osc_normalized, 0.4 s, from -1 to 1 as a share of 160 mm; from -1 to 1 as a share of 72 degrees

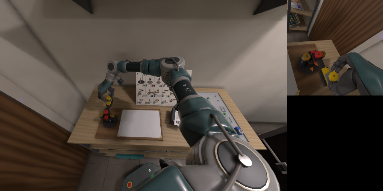R 597 -28 176, 0 0 -100, -8 100 0, 30, tips 15 24 125, 24 69 125, 6 70 126, -10 40 64, -21 39 58. Base. Head -29 50. Camera 122 -40 689, 56 -31 -77, -49 -87 0

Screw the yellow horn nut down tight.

[0.001, -0.003, 0.004, 0.000, 0.000, 0.000, 0.61, -0.003, 0.056, -0.003, -0.002, -0.051, -0.003, -0.001, -0.057, 0.001, 0.000, 0.000, 0.008, -0.003, 0.001, 0.008, 0.000, 0.000, 0.000, 0.000, 0.000]
